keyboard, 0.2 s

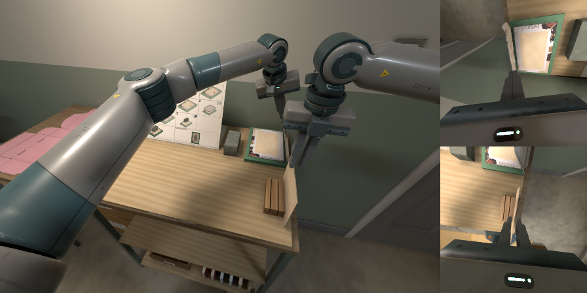R 205 345 327, 0 100 0, 97 0 -24, 13. L 237 349 585, 39 89 22, -91 35 22, 0. Base. Camera 536, 0 66 75, 100 0 0

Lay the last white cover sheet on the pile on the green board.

R> d2 f17 L> a27 f15 w7 i1 j5
